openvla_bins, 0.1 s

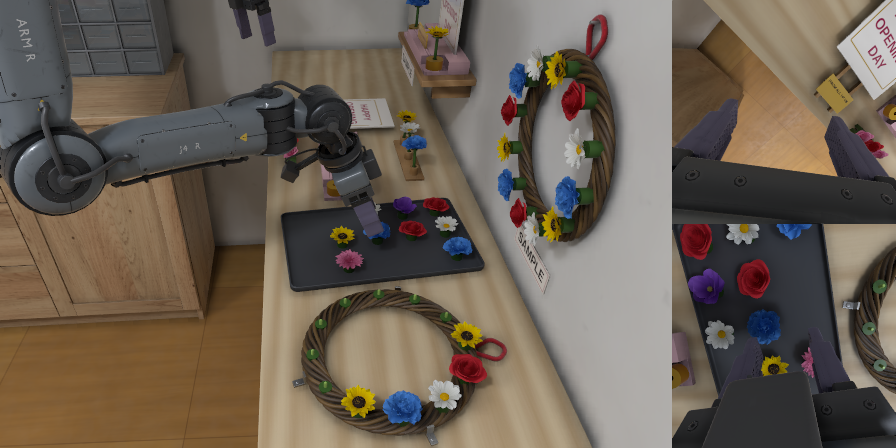R 56 -13 912, 36 70 62, 15 61 -77, 52. L -191 -456 1320, 15 78 61, 64 39 -66, 94. Base. Camera 644, 0 -78 -62

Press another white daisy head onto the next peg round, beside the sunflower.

129 118 142 128 128 128 141 128 128 128 128 128 128 255 128 128 128
